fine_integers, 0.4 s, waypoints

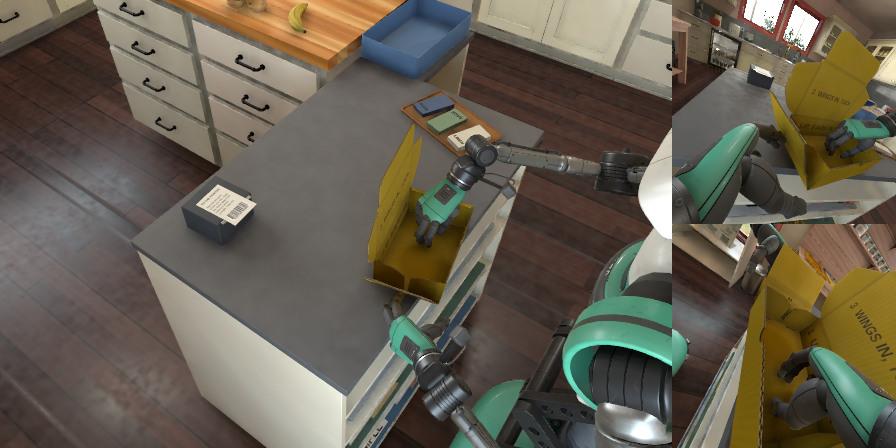R 463 -87 877, 6 1 -100, 23 97 2, 31, tips 16 28 123, 24 73 125, 6 74 126, -10 40 66, -22 39 59. L 376 127 913, 16 -87 -47, -99 -16 -5, 84, tips 15 3 124, 24 -96 125, 6 -96 125, -10 -40 66, -21 -39 59. Base. Camera 157 704 1871, 39 -52 -76, -80 -59 0
46345,-8662,87724,3606,30585,213,3061,1620,2804,12316,2406,7303,12508,644,7425,12560,-983,4013,6618,-2153,3913,5947,37588,12746,91273,16948,-14873,10649,8391,1493,274,12421,2361,-9591,12511,629,-9644,12529,-966,-4035,6584,-2099,-3911,5914,0,0,0

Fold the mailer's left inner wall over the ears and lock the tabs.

46104,-8955,86108,3529,30672,-71,3539,1709,2185,12425,2478,7041,12530,647,7418,12564,-987,4016,6648,-2101,3922,5924,41077,11557,92143,18061,-15360,9746,8465,1500,265,12424,2435,-9741,12500,624,-9617,12537,-969,-4038,6594,-2071,-3920,5909,-3,3,2
